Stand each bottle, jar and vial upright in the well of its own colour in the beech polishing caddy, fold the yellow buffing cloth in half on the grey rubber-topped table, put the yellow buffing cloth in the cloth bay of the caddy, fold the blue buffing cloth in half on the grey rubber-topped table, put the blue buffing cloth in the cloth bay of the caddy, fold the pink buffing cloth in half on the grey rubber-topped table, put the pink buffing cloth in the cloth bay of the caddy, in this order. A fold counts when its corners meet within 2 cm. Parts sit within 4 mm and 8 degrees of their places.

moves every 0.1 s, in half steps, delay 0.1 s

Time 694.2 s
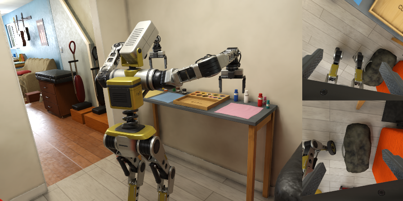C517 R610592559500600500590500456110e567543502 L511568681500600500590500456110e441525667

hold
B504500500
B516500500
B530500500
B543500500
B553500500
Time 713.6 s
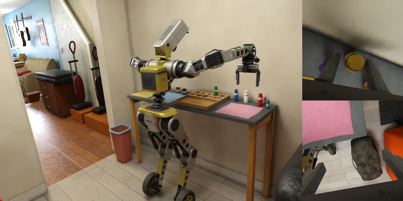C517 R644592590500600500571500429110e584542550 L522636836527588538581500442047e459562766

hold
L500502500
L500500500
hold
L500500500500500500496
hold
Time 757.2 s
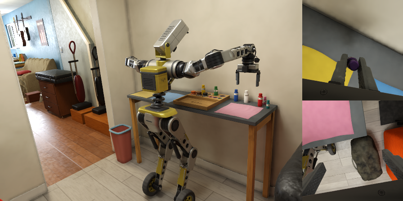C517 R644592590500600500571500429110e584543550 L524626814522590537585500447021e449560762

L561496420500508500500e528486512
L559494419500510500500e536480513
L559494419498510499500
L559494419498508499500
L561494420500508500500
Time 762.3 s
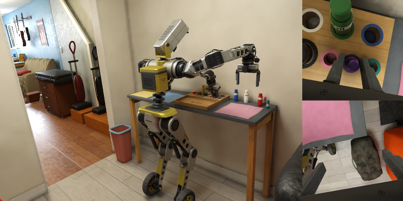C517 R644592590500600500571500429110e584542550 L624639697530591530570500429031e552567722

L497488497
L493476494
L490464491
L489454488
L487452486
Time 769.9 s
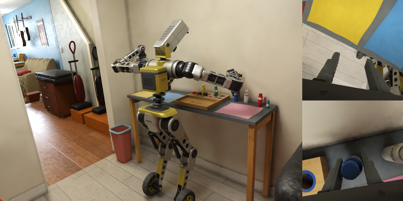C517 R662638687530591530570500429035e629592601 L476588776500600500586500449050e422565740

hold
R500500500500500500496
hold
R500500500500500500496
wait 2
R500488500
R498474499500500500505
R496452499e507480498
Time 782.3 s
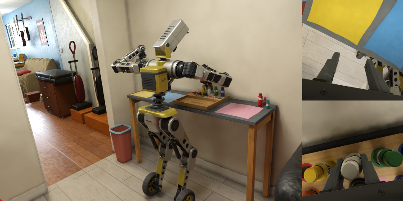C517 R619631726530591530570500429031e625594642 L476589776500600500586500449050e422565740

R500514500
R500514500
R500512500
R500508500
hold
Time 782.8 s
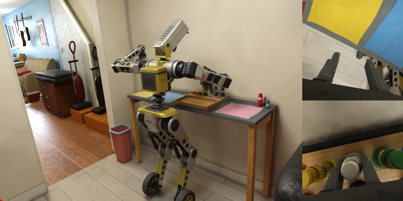C517 R619635726530591530570500429031e625596642 L476588776500600500586500449050e422565740

hold
R500502500500500500513
hold
hold
hold
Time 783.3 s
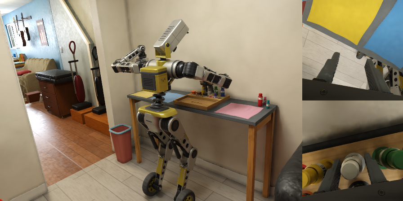C517 R619636726530591530570500429044e625596642 L476589776500600500586500449050e422565740

R497496497
R493488494
R486476485
R476464476
R471458471
R471456471e509482496
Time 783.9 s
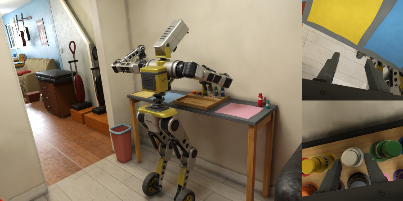C517 R615631722530591530570500429044e626595640 L476589776500600500586500449050e422565740

R474462476
R482474482
R491486489
hold
hold
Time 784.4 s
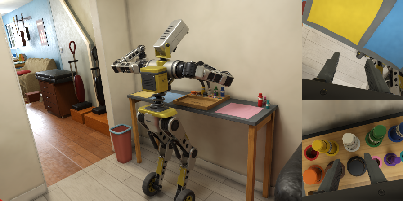C517 R610622717530591530570500429044e627592640 L476588776500600500586500449050e422565740

hold
R509500490
R521498477
R537498459
R552498444
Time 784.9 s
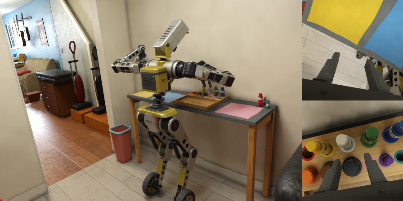C517 R613621713530591530570500429044e628591637 L476589776500600500586500449050e422565740

R561496433
R567496428
R570496425e509472398
R570496425
R568496424
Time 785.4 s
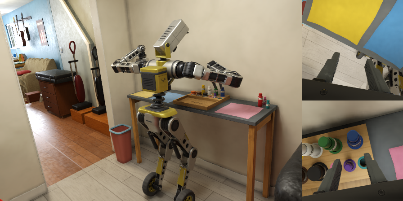C517 R631620693530591530570500429044e632587612 L476588776500600500586500449050e422565740

R568498424500500500503
R570496425
R570496425
R571498427
R575500430
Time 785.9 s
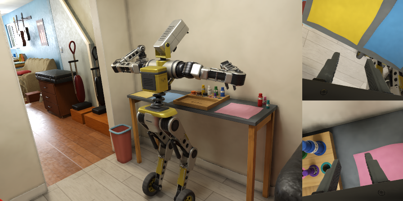C517 R650620672530591530570500429047e628578586 L476589776500600500586500449050e422565740

R578502433
R578504433
R579506436
R581508436
R581512438
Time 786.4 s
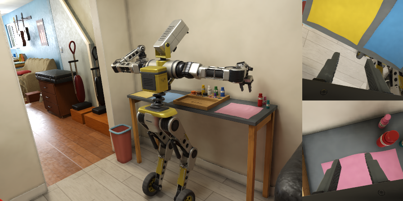C517 R671621654530591530570500429047e622571574 L476588776500600500586500449050e422565740

R579516444
R568538468
R554560493
R535560508
R519548514
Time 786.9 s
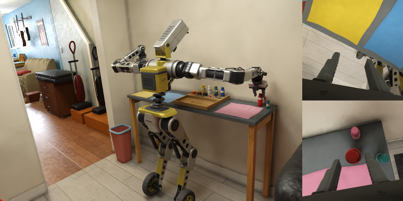C517 R690631644530591530570501429047e623573576 L476588776500600500586500449050e422565740

R509534511
R506524508e507506512
R503514505
hold
hold
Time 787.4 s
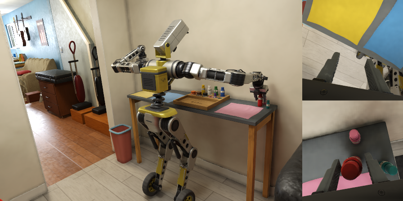C517 R692638647530591530570500429047e625577580 L476589776500600500586500449050e422565740

hold
R500500500500500500496
hold
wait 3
R500500500500500500496
hold
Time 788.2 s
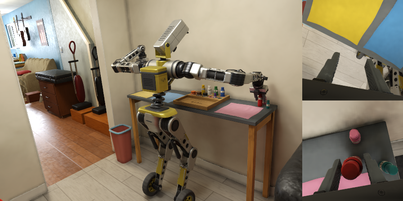C517 R692638647530591530570500429039e625577580 L476588776500600500586500449050e422565740

R500500500500500500496
hold
R500500500500500500496
hold
R500500500500500500496
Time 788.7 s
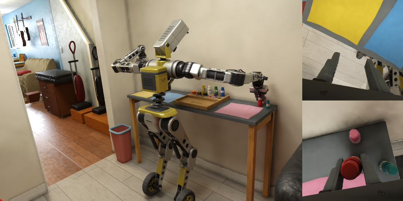C517 R692638647530591530570500429031e625577580 L476588776500600500586500449050e422565740

hold
R500500500500500500496
hold
R500500500500500500505
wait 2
R498486499
R496468499
R489444501
R477432508
R452444528
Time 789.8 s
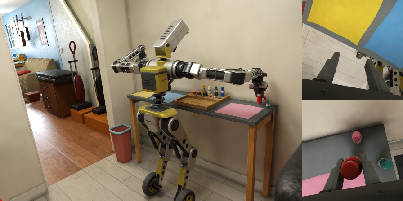C517 R690629647530590530570500429031e624575579 L476588776500600500586500449050e422565740

R428464546
R419476556
R417480555
R417482557499500502500
R417482557
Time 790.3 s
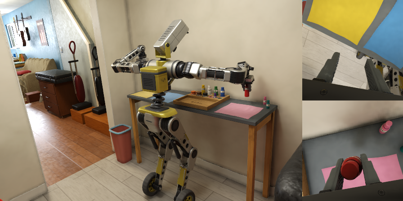C517 R670620660531590530570500429031e624573577 L476588776500600500586500449050e422565740

R417482557
R416482559e518512537
R417484561
R421488562
R424494567
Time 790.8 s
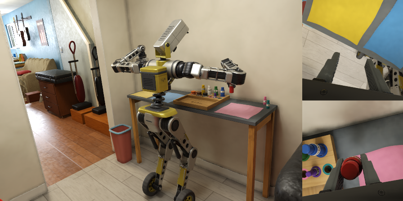C517 R647615677530591530570500429031e629577587 L476588776500600500586500449050e422565740

R427498572
R429500573
R429500573
R429500573
R429500573
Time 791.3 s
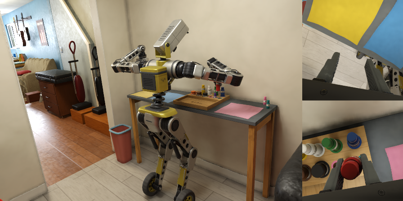C517 R627615697530591529570500429031e633585612 L476588776500600500586500449050e422565740

R429500573e487506600
R429500573
R429498573
R427500572e473482592
R429500573e467474590
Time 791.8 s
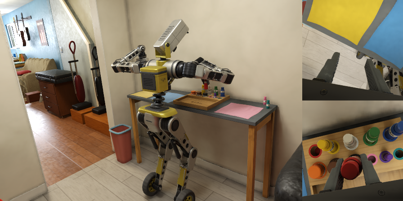C517 R607615717530591529570500429031e628587640 L476588776500600501586500449050e422565740

R431498573e455486589
R432500576e449492583
R442504577
R486514577
R529526573
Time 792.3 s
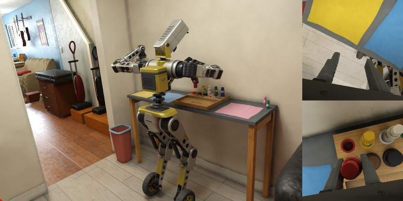C517 R590616738530591529570500429031e616583664 L476589776500600500586500449050e422565740

R539540551
R529550527
R516546511
R506534502
R502516499
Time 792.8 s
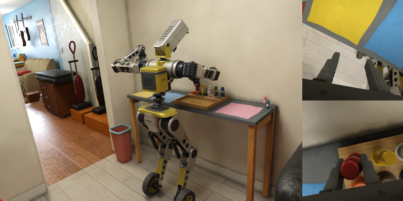C517 R597627748530591529570500429031e612586668 L476588776500600500586500449050e422565740

hold
hold
R500502500
R500506500
R498508499
R501508498
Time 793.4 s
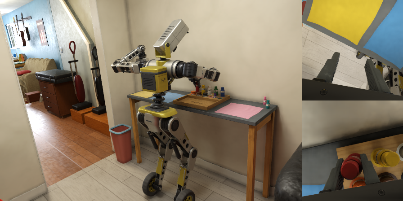C517 R597629748530591530570500429031e612588667 L476589776500600500586500449050e422565740

R500510500
R500512500
R500514500
R500516500
R500516500
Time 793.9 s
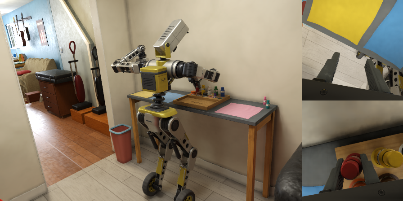C517 R597632748530591530570500429031e611589667 L476589776500600500586500449050e422565740

R500514500e500500500
R500510500
R500506500
hold
hold
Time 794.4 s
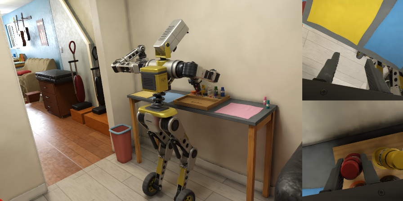C517 R597635748530591530570500429031e611590667 L476588776500600500586500449050e422565740

hold
hold
R500502500500500500514
hold
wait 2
R497496497
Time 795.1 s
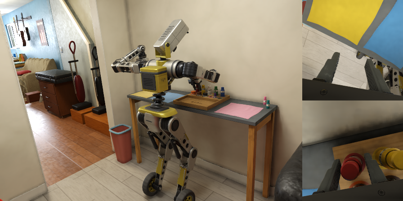C517 R597636748530591530570500429045e611590666 L476589776500600500586500449050e422565740

R494488492
R486476485
R478464477
R471456471
R469456470
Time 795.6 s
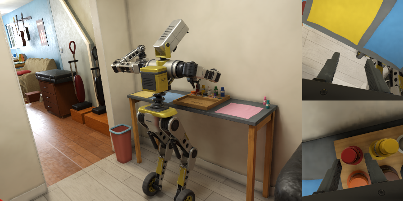C517 R593629744530591530570500429045e612589666 L476589776500600500586500449050e422565740

R474462476
R482474482
R490486491
R497496497
hold
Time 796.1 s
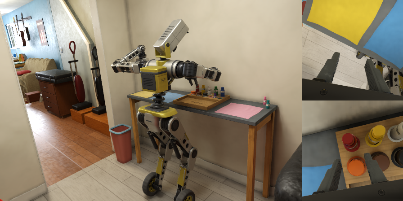C517 R588622739530591530570500429045e613587666 L476588776500600500586500449050e422565740

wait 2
R509500490
R521498479
R536498463e534496462
R549498448
R560498436
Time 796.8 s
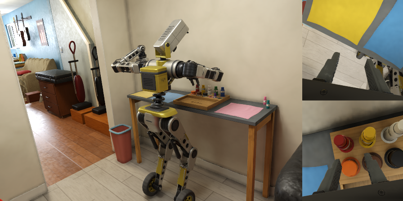C517 R592622734530591530570500429045e618587661 L476589776500600500586500449050e422565740

R566498432500500500497
R566498430
R567498428
R567498428e531488407
R567498428e526482405
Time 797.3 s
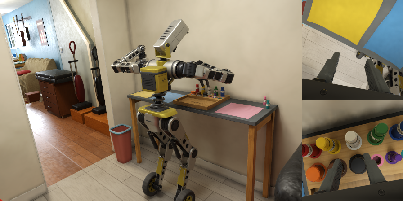C517 R610621715530590530570501429042e629587638 L476589776500600500586500449050e422565740

R569498428
R569498428
R566498430498500499497
R566496430
R567496428
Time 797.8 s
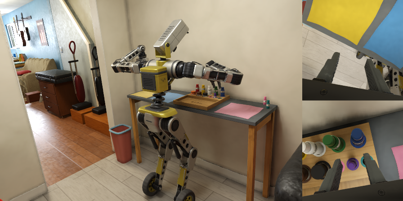C517 R629620695530591530570500429042e633583611 L476588776500600500586500449050e422565740

R567498428
R568498430
R570498431
R572500433
R576502439
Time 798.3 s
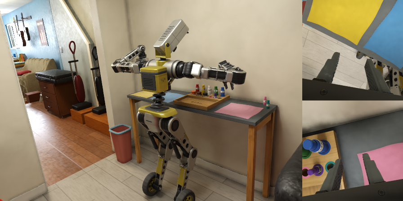C517 R647619675530591530570500429039e629576587 L476589776500600500586500449050e422565740

R582506447
R584510454
R587510459
R591512460
R590514462
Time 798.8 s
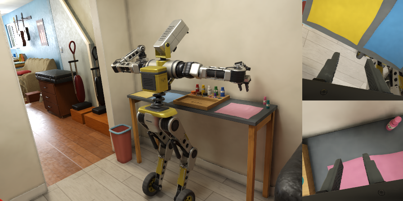C517 R670621660530591530570500429039e624572578 L476588776500600500586500449050e422565740

R590514464e508504515
R589518466e512502522
R585526473e514514531
R568544489e514524537
R548562506
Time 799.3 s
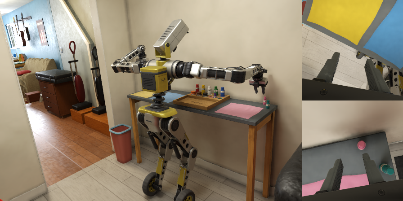C517 R695626651530591530570500429039e627574584 L476588776500600500586500449050e422565740

R531556515
R516544515
R509532511
R506524508
R503514503
